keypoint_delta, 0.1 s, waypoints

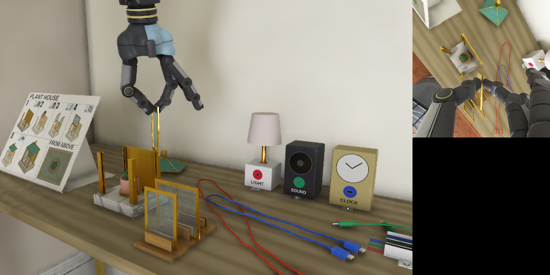R -121 61 701, 3 95 30, 94 -13 33, 0, tips 0 -11 175, 30 98 176, 0 10 177, -30 98 176. Camera 318, 0 19 98, 100 0 0

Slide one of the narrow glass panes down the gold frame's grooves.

R464482525515500501517500493t500512494i500500500m500481490r500500500
